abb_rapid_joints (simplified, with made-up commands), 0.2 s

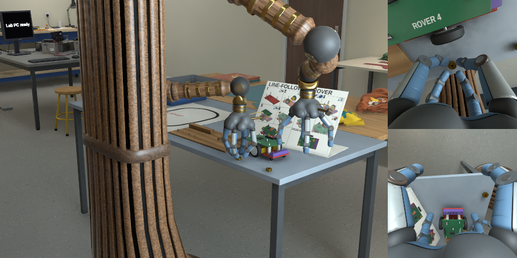R joints 76 62 -122 110 52 -74 -84, 497 -349 890, 0 0 -100, -66 75 0, 176, tips 0 -98 179, 98 0 179, 0 97 179, -98 0 179. L joints -93 -1 41 97 0 -96 166, 367 -112 813, 0 0 -100, 42 -91 0, 32, tips 0 26 179, 26 0 179, 0 -26 179, -25 0 179. Torso joints 563. Base. Camera -1030 -1512 1467, 61 74 -27, 77 -64 -1
T_ROB_R: MoveAbsJ [76.5,62.4,-121.6,109.7,51.8,-73.6,-84.3], v10, fine, tool0;
T_ROB_R: g_MoveTo 175.6;
T_ROB_R: Set_thumb [0.0,-98.0,178.7];
T_ROB_R: Set_index [97.6,0.0,178.7];
T_ROB_R: Set_middle [0.0,97.2,179.0];
T_ROB_R: Set_ring [-97.6,0.0,178.7];
T_ROB_L: MoveAbsJ [-92.6,-0.7,41.2,96.8,0.4,-96.2,166.5], v10, fine, tool0;
T_ROB_L: g_MoveTo 32.4;
T_ROB_L: Set_thumb [0.0,26.3,178.9];
T_ROB_L: Set_index [26.2,0.3,178.9];
T_ROB_L: Set_middle [-0.2,-25.7,178.9];
T_ROB_L: Set_ring [-25.4,-0.2,178.7];
Set_torso [563.1];
Set_base [0.0,0.0,0.0];

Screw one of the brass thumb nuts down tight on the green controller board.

T_ROB_R: g_MoveTo 175.9;
T_ROB_R: Set_thumb [0.0,-97.9,178.2];
T_ROB_R: Set_index [98.0,0.0,178.6];
T_ROB_R: Set_middle [0.0,98.2,178.6];
T_ROB_R: Set_ring [-98.0,0.0,178.6];
T_ROB_L: MoveAbsJ [-92.6,-0.9,40.9,96.1,0.5,-95.3,166.6], v40, fine, tool0;
T_ROB_L: g_MoveTo 32.7;
T_ROB_L: Set_thumb [0.0,26.6,179.2];
T_ROB_L: Set_index [26.7,0.3,179.3];
T_ROB_L: Set_middle [-0.2,-25.8,179.4];
T_ROB_L: Set_ring [-25.9,-0.2,179.1];
Set_base [0.1,0.0,0.0];
